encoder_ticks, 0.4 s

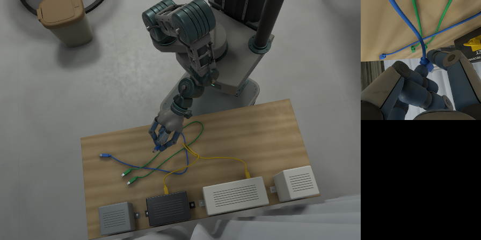R joints 57 -128 37 137 51 -7 45, 491 60 92, 79 -7 -61, 56 49 67, 0, tips 0 21 128, 26 0 164, 0 -18 96, 3 0 148. Torso joints 564. Base. Camera 632 345 1211, -23 -23 -95, -59 81 -5
2695,588,2465,3610,2630,1970,2557,0,0,21,128,26,0,164,0,-18,96,3,0,148,564,0,0,2048

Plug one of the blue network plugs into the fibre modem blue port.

2514,554,2489,3566,2668,2135,2378,0,0,29,120,18,0,161,0,-23,97,11,0,141,564,0,0,2048
